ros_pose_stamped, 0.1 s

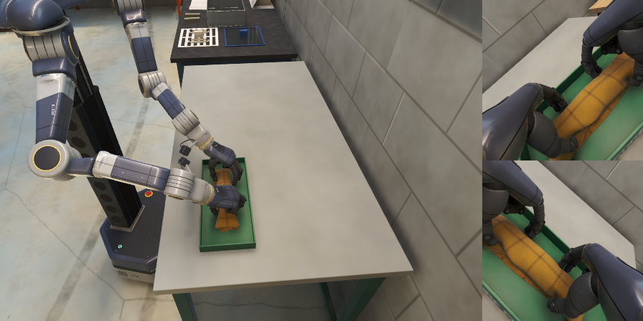R 548 -309 885, -1 12 -99, 85 52 6, 54, tips 15 13 125, 24 82 126, 6 82 125, -10 40 64, -22 40 56. L 516 -188 885, 6 -11 -99, -100 1 -6, 54, tips 15 -13 125, 24 -82 126, 6 -82 126, -10 -40 63, -21 -39 57. Base. Camera 710 -865 1630, -14 72 -68, 98 19 -1
right_pose: {position: {x: 0.5482, y: -0.3086, z: 0.8851}, orientation: {x: -0.488, y: -0.871, z: -0.051, w: 0.034}}
right_gripper: {position: 0.0539}
right_thumb: {thumb_x: 0.0155, thumb_y: 0.0128, thumb_z: 0.1248}
right_index: {index_x: 0.0235, index_y: 0.0820, index_z: 0.1257}
right_middle: {middle_x: 0.0062, middle_y: 0.0815, middle_z: 0.1254}
right_ring: {ring_x: -0.0100, ring_y: 0.0405, ring_z: 0.0638}
right_little: {little_x: -0.0216, little_y: 0.0399, little_z: 0.0558}
left_pose: {position: {x: 0.5162, y: -0.1876, z: 0.8854}, orientation: {x: 0.701, y: -0.710, z: 0.061, w: 0.016}}
left_gripper: {position: 0.0539}
left_thumb: {thumb_x: 0.0152, thumb_y: -0.0128, thumb_z: 0.1246}
left_index: {index_x: 0.0236, index_y: -0.0817, index_z: 0.1258}
left_middle: {middle_x: 0.0064, middle_y: -0.0817, middle_z: 0.1257}
left_ring: {ring_x: -0.0098, ring_y: -0.0396, ring_z: 0.0633}
left_little: {little_x: -0.0212, little_y: -0.0395, little_z: 0.0567}
base: {forward: 0.0000, left: 0.0000, turn_left: 0.000}

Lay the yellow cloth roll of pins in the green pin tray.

right_pose: {position: {x: 0.5482, y: -0.3088, z: 0.8980}, orientation: {x: -0.488, y: -0.871, z: -0.051, w: 0.033}}
right_gripper: {position: 0.0621}
right_thumb: {thumb_x: 0.0145, thumb_y: 0.0088, thumb_z: 0.1248}
right_index: {index_x: 0.0242, index_y: 0.0856, index_z: 0.1256}
right_middle: {middle_x: 0.0062, middle_y: 0.0845, middle_z: 0.1254}
right_ring: {ring_x: -0.0101, ring_y: 0.0406, ring_z: 0.0649}
right_little: {little_x: -0.0216, little_y: 0.0400, little_z: 0.0570}
left_pose: {position: {x: 0.5152, y: -0.1880, z: 0.8975}, orientation: {x: 0.701, y: -0.710, z: 0.061, w: 0.016}}
left_gripper: {position: 0.0622}
left_thumb: {thumb_x: 0.0152, thumb_y: -0.0088, thumb_z: 0.1246}
left_index: {index_x: 0.0236, index_y: -0.0847, index_z: 0.1258}
left_middle: {middle_x: 0.0064, middle_y: -0.0847, middle_z: 0.1257}
left_ring: {ring_x: -0.0098, ring_y: -0.0396, ring_z: 0.0653}
left_little: {little_x: -0.0213, little_y: -0.0395, little_z: 0.0587}
base: {forward: 0.0001, left: -0.0001, turn_left: 0.000}
